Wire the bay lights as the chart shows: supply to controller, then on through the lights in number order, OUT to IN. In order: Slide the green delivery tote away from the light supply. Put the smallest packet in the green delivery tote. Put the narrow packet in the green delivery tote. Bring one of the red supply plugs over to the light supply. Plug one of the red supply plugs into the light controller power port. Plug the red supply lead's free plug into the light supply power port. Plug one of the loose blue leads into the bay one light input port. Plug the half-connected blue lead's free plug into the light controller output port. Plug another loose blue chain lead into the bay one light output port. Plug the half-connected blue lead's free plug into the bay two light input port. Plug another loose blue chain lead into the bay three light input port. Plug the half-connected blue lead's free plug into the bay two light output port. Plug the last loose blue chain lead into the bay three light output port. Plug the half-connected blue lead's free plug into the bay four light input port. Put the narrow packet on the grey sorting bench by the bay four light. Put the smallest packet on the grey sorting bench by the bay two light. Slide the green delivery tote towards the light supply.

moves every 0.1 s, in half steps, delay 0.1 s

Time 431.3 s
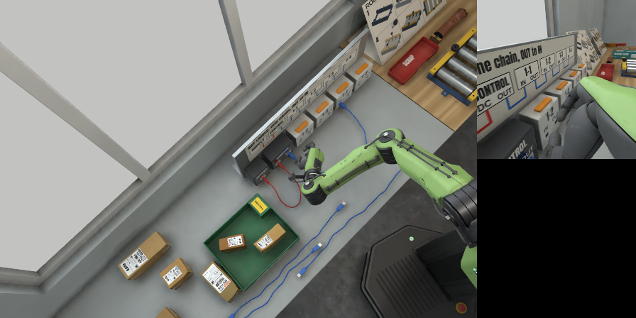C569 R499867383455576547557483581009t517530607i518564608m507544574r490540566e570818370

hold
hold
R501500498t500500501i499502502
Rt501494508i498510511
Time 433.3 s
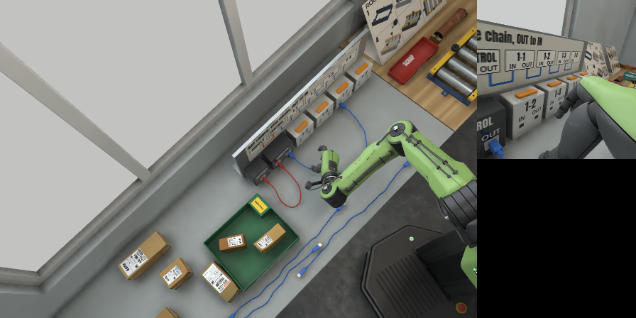C569 R517875381470586541533469589032t515513625i515575626m507544574r490540566e582817375

R571522491501480468500t500509500i500494500
R572522489499482467500i500499500
R572520489499482467500t501508498i502488497r500500499
R573516490499482467500t500503500i500498500m499500501r500500501
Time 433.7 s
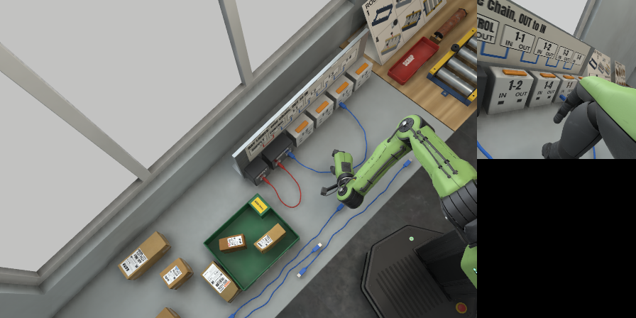C569 R532880379485591538512464592019t515523625i515569625m507544574r490540566e589814378

R573514490499482467500t501508498i501493498m499500500r500500499
R575512491497482466500t501518495i502485495m500500497r500500497
R576510490497482466500t499500501i499503501m500499500r500500501
R576508490497482466500t499493502m500500501r500500502
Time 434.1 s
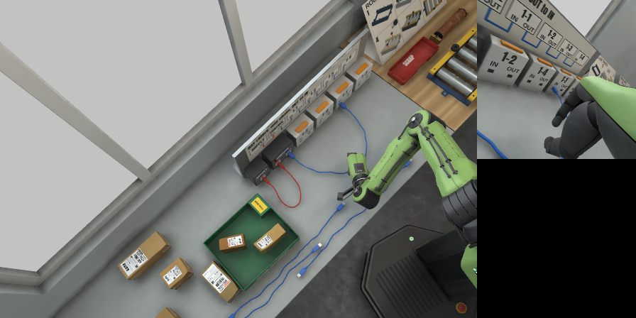C569 R548882377502593536491465593000t516536621i517555622m506544572r490541564e597811381

R578506491494484466500m500500502
R578504491494484466500
R581504490495486465500
R579504489494486464500
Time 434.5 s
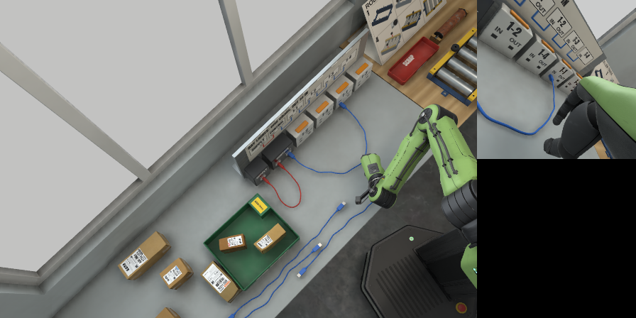C569 R565883375520592534472473592014t515526624i515566626m506544574r490541566e605807383

R582506488494488464500
R582508488494492464500
R579514489494496466500
R569518490494498471500
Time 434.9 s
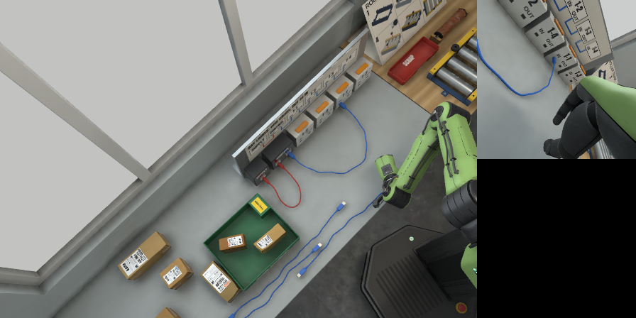C569 R582884372541585532460486590014t515526624i515567626m506544574r490541566e614807381

R556516492494500478500
R539512493498502485500
R520508493498502492500
hold
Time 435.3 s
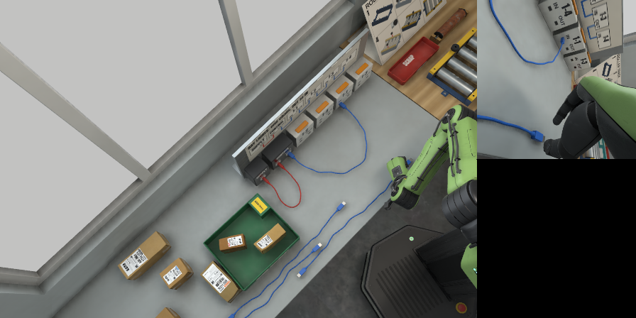C569 R593887371553580529459495591014t515526624i515567626m506544574r490541566e620808379

hold
R500500500
B499500501
B493500509
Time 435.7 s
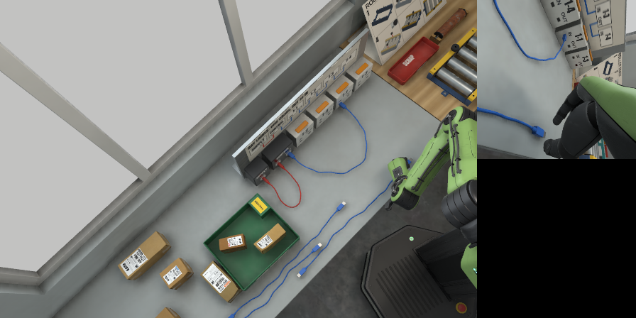C569 R593887371553580529459495591014t515526624i515567626m506544574r490541566e620808379

B482500524
B468499541
R503500502 B456498556
R503500502 B448497566
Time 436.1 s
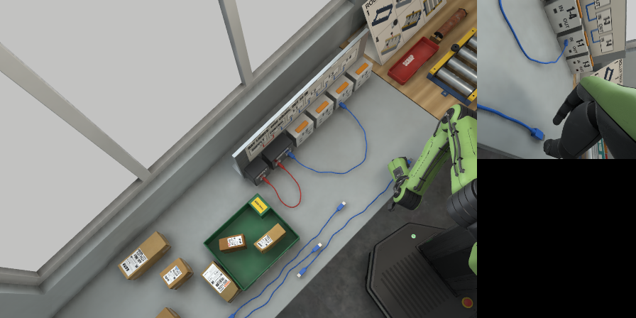C569 R593887372550579534449495586014t515526624i515567626m506544574r490541566e620808383

B444496571
R498500499 B444496571
B447497565
R498500499 B454498556
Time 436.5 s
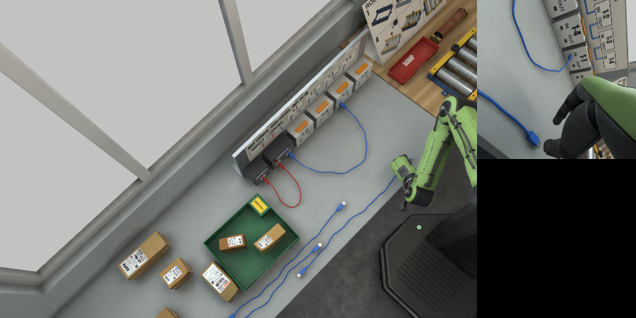C569 R595887374542580543433495574014t515526624i515567626m506544574r490541566e618809391

B465498544
R500500500 B478499528
B491500510
hold
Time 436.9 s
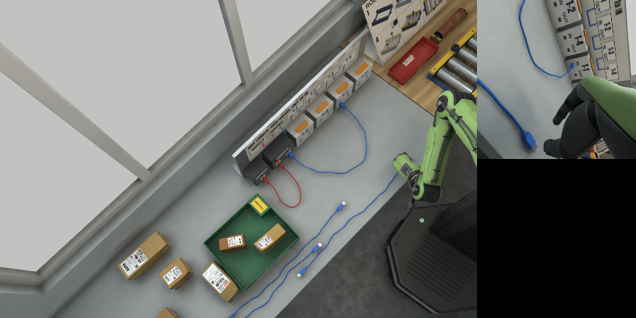C569 R596887377538580547427495568014t515526624i515567626m506544574r490541566e617808394

R498500499
hold
hold
hold
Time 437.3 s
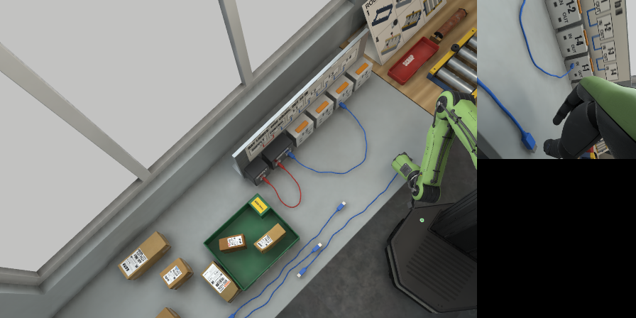C569 R595887376538580547427495568014t515526624i515567626m506544574r490541566e617808394

hold
hold
R504516505499502497500
R510534511498504496500
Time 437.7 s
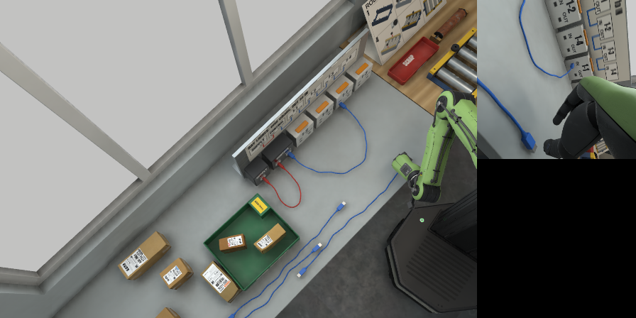C569 R595888377539579547427496569014t515526624i515567626m506544574r490541566e617809394

R513546513499506495500
R513548513499506495500
R511542509498506496500
R508530507497504498500
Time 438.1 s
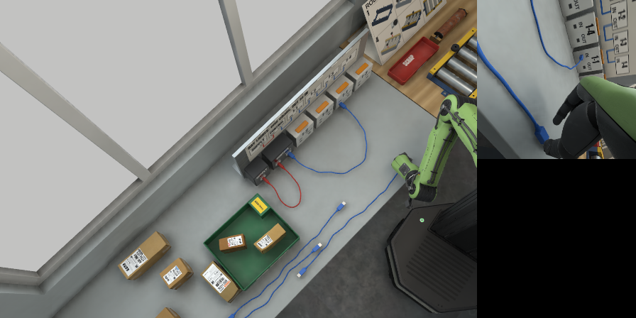C569 R598898379544578544430499572014t515526624i515567626m506544574r490541566e621813392

R505522503
R503518502498502499500
hold
R500504500
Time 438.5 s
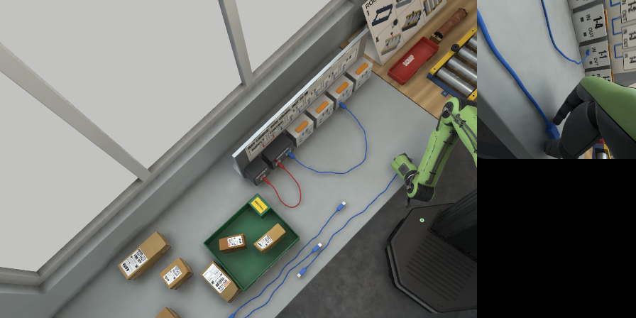C569 R599901380545579542431501573014t515526624i515567626m506544574r490541566e622815391

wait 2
Rt501506500i501495500
hold
Ri501494500
Rt500505500i501493500
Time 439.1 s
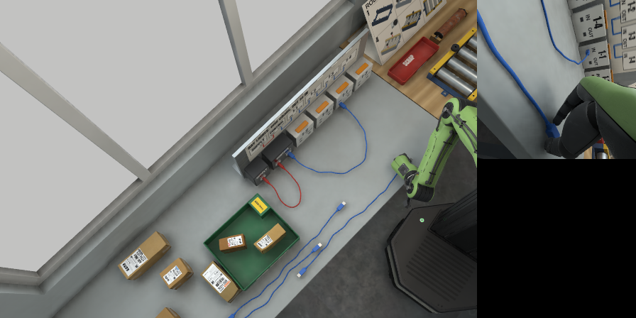C569 R599901380545579542431500573009t515530624i515565626m506544574r490541566e622815391

R503496499i501492499
R503482499500498500500t500504500i501490499
R498470499503494499500t500501500i500496499
R487464495502486497500t501508497i501492497m500500499r500500499
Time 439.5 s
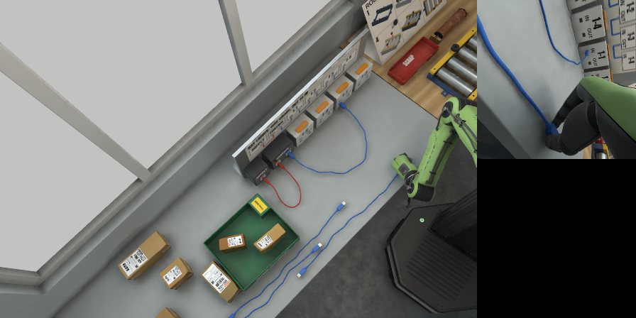C569 R599898380545578543431500572004t515533625i515560626m506544574r490541566e621813392

R474462494502476492500t502515495i503487495m500500497r500500497
R464460490503470488500t502519493i503483493
R456460488505466484500m500500497r500500497
R454462487505464484500m500500497r500500497
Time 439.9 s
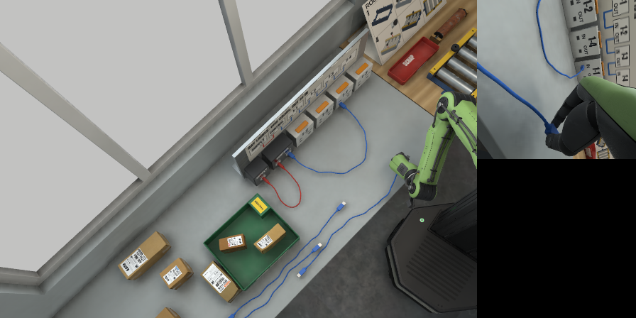C569 R593890378541575552419504559002t515534624i516559625m506544571r490541564e614808394

R453464486506464485500t502517494i503483494m500500497r500500497
R453464486506464485500m500500497r500500497
R451466485508464486500
R453468486508464486500m500500497r500501497
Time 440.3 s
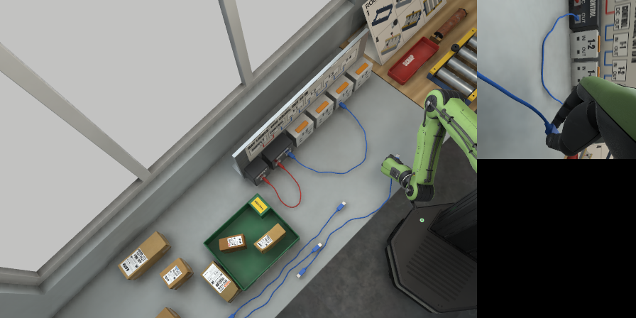C569 R583883376534568565408511537002t515534624i516559626m506544568r490541560e604803395

R454472484511466486500
R457476486512466484500m500500497r500501498
R459480487512466484500
R461482491512466484500t503517494m500501498r500501499
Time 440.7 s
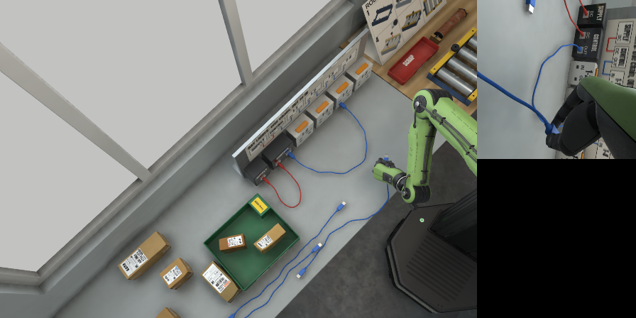C569 R573877374524560577403520514002t515534624i516559626m507544565r490542557e595800394

R463486492512468484500
R465490493512468484500
R467492492512468484500
R470494491512472484500
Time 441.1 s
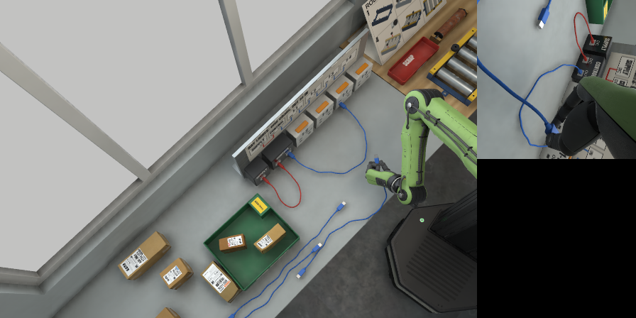C569 R565874373511551585405531494003t515534624i516559626m507545563r490543556e589796392

R476494493510478487500
R483496497505482491500
R491498499503488495500
hold
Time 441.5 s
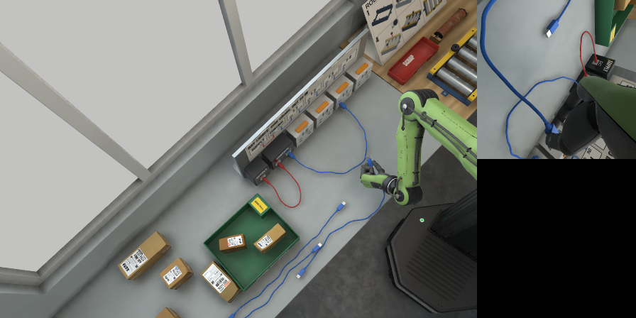C569 R560873372502545589410540482003t515535624i516559626m507545563r490543556e585794391

hold
hold
hold
hold
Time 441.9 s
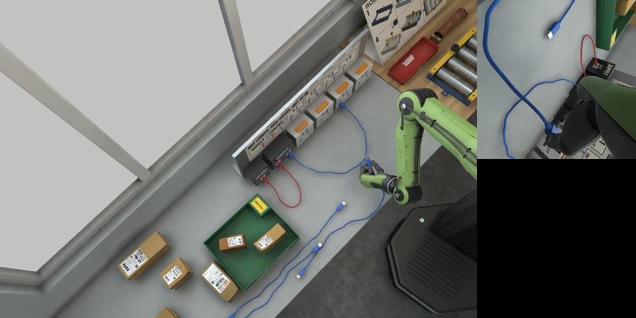C569 R560873372502545589411541481003t515535624i516559626m507545563r490543556e586794391

B495500498
B485500496
B473500494
R504498505 B463500493
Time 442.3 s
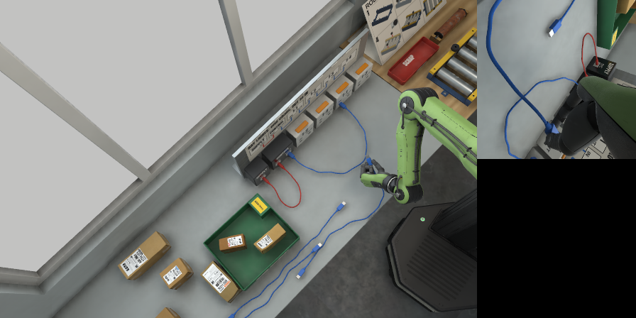C569 R562873375502545589411541482003t515535624i516559626m507545563r490543556e590794396

B453500491
B445500489
B438501487
B434501485
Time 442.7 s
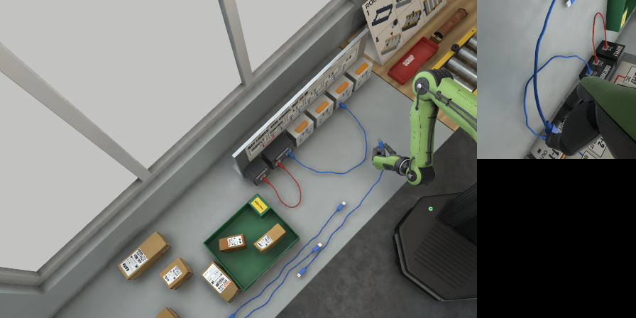C569 R577873393505545589410541484002t516535624i516559626m507545563r490543556e606794415

B430501485
B428501485
B428501484
B432501485
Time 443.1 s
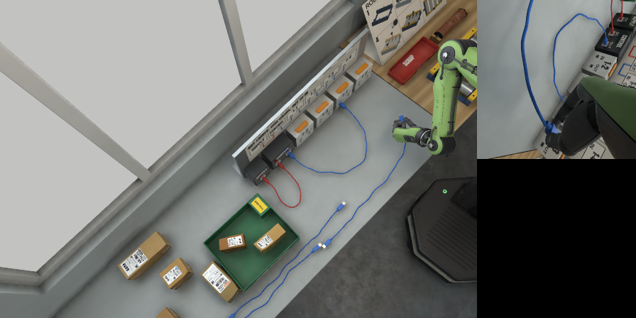C569 R600873420509545589409540488002t516535624i516559626m507545563r490543556e630794440

B436501486
B441501488
B449501490
B458500492
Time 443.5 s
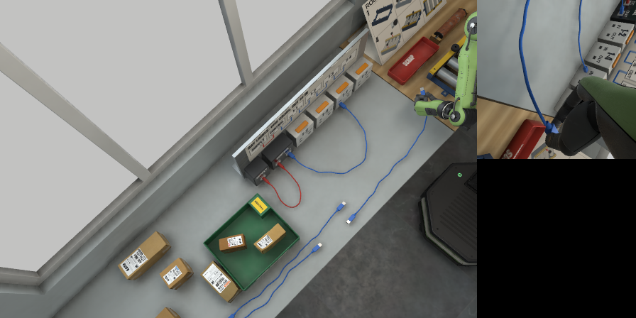C569 R621873442512545588409540492002t516535624i516559626m507545563r490543556e651794460

B468500494
B479500495
B489500496
hold
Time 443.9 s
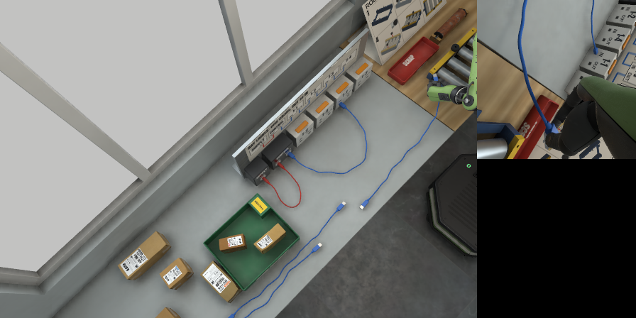C569 R631873452513545588409540493002t516535624i516559626m507545563r490543556e659794468

hold
hold
hold
hold
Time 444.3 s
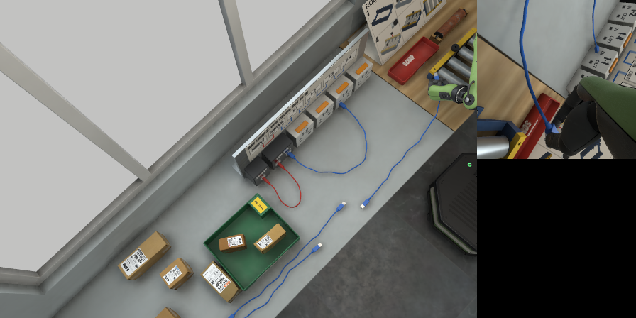C569 R631873452514545588409540493002t516535624i516559626m507545563r490543556e659794468

R477498496501496503500
R450498491500492504500
R420502485498488508500
R404504485497486510500
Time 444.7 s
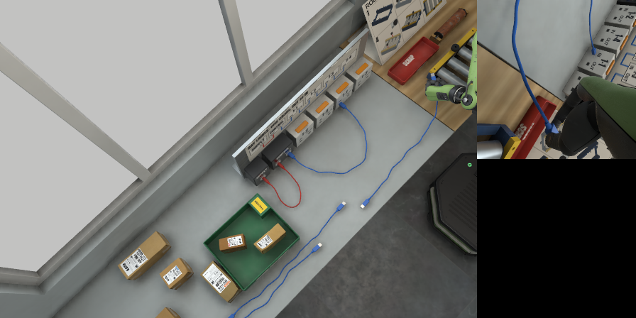C569 R624873451509545589408538490002t516535624i516559626m507545563r490543556e655794467

R397506485494484510500
R394506486492484509500
R393508488491486511500
R393506488489486510500
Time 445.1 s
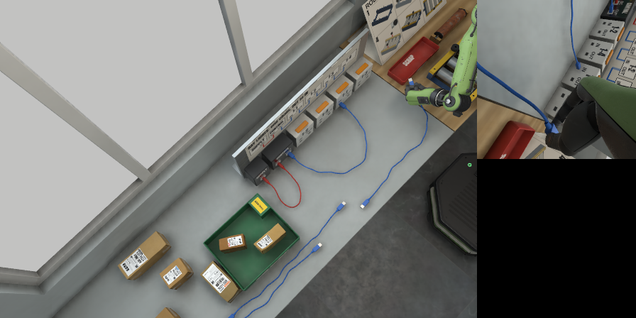C569 R602874448497549587407532479002t516535624i516559626m507545563r490543556e649795463

R392506489487486511500
R394508490485488510500
R396516494480490509500
R400526496476490509500
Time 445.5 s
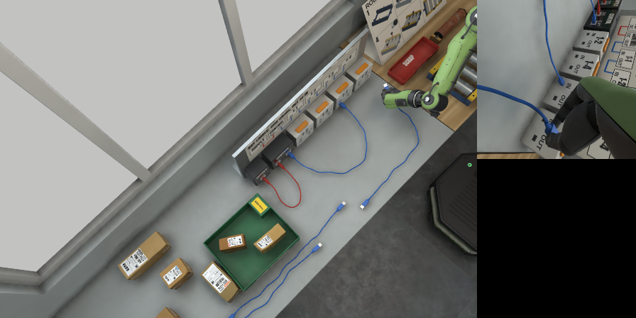C569 R580877446487556582408523470002t516535624i516559626m507545563r490543556e646799460

R412536499474492508500
R430542500475496506500
R451538501481498505500
R467526501486498503500
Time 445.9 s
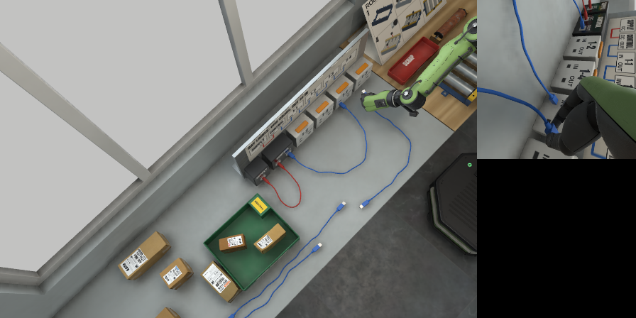C569 R563885446481568571408513463002t516535624i516559626m507545563r490543556e647809454

R484514500492498502500
hold
hold
R502498501
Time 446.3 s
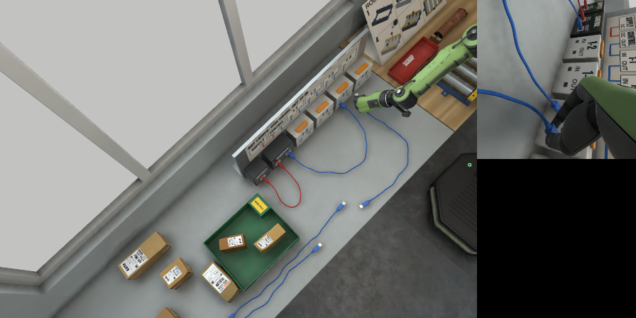C569 R560888446480571567408510462002t516535624i516559626m507545563r490543556e647811453

hold
hold
hold
R499502502497492501500
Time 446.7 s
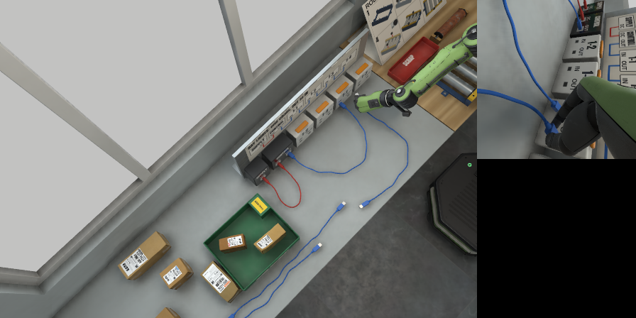C569 R560888446480571567408510462002t516535624i516559626m507545563r490543556e647811453

R498504503496482500500
R496508507491474499500
R496510507488468497500
R497510510485468498500
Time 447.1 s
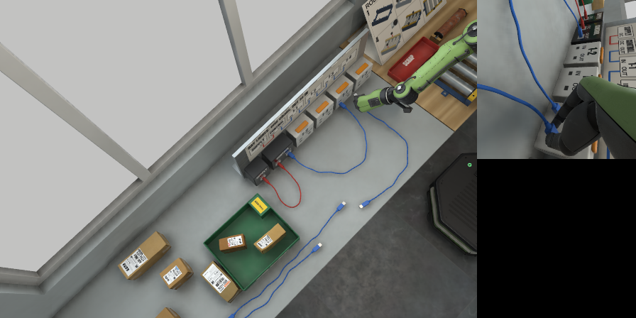C569 R559889446471574561414508449002t516535624i516559626m507545563r490543556e647806456

R495510509483470497500
R495508509482474499500
R496508507482480499500
R496508507488488500500
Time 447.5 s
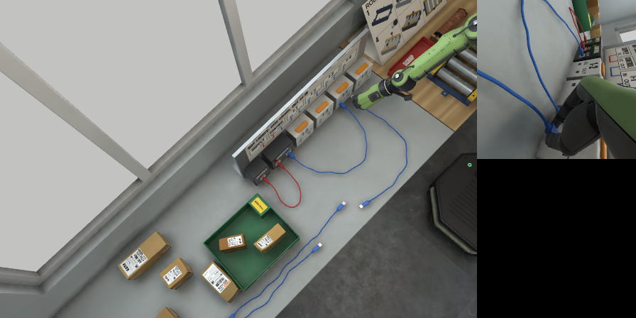C569 R558891447462581545426503432002t516535624i516559626m507545563r490543556e646803458

R496510507493494503500
R495508504
hold
hold
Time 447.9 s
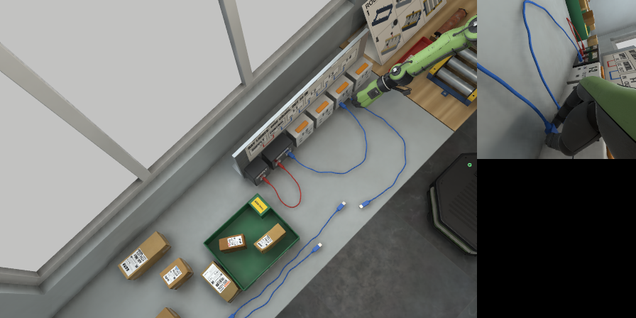C569 R557893449459582540429499429002t516535624i516559626m507545563r490543556e647805457

hold
R500498500503508499500
R499498502504514500500
R497498501
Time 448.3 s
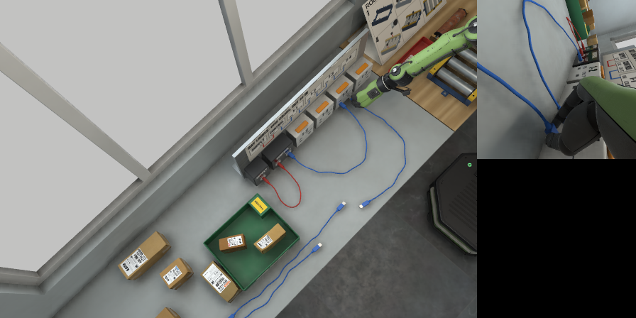C569 R557893449460582542427499432002t516535624i516559626m507545563r490543556e647805457

R497500501502504501500
R496500502
R497500505
R497500505
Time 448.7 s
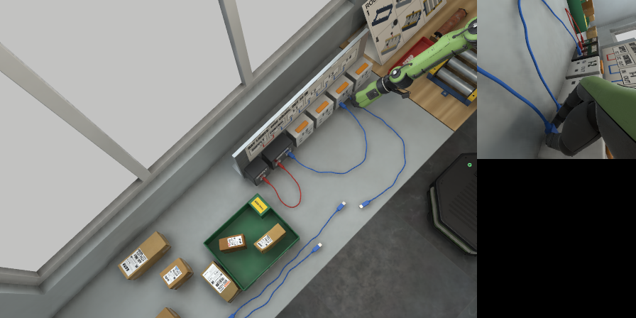C569 R556893449461581544425500434002t516535624i516559626m507545563r490543556e647806456

R495500504499500502500
R495500504
R496500507
R496500507
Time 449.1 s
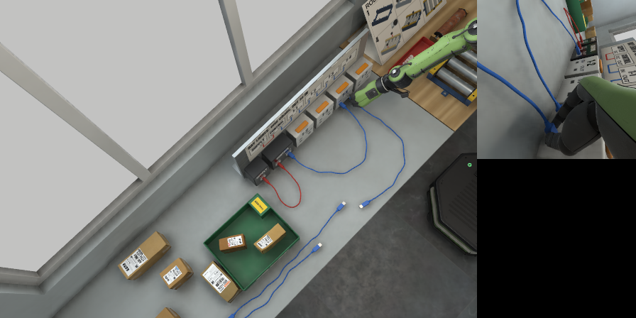C569 R555893450461581544425499434002t517535624i516559626m507545563r490543556e647807456

Rt500516495m500500499
hold
Rt498515495i503482493
R500500504
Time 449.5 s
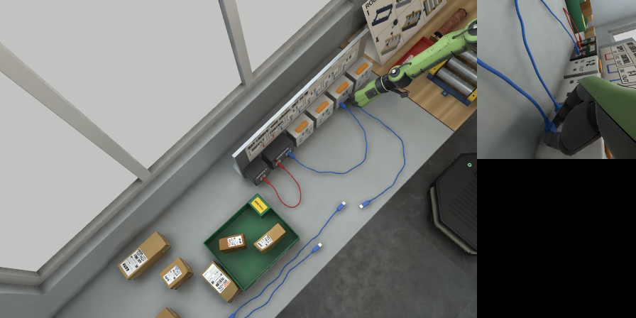C569 R555893450460581543425499434002t518535624i516559626m507545563r490543556e647807456

R504500500
R507500497501500498500
R509500493501500498500
R508500491501500498500
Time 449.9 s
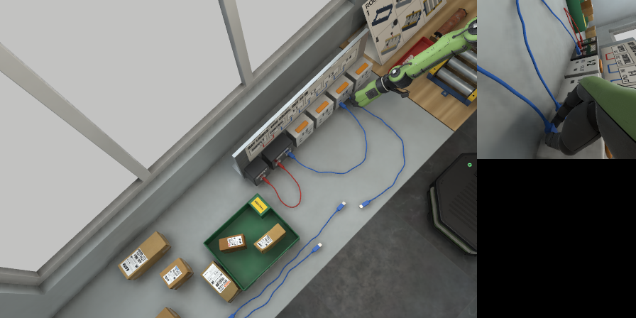C569 R556893450461581544425500434002t515535624i517559626m507545562r490543556e647806456

hold
Rt503516494
hold
R501500498
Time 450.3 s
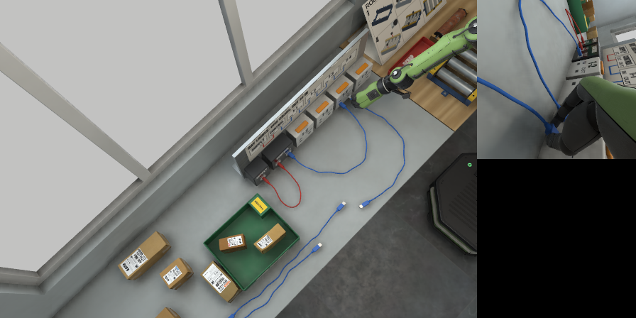C569 R557893449462581544425500434002t515535624i517559626m507545562r490543556e647806457

hold
R502498501500502500500
R499500502500506500500
R496500502497510501500
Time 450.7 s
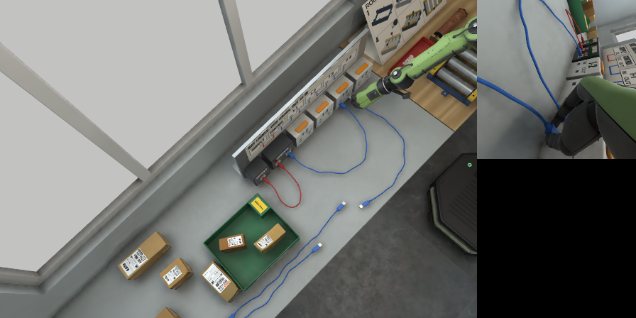C569 R557893449462581545424500435002t515535624i517559626m507545562r490543556e647806457

R496500502497510501500
R496500502
R496500502
R495500504
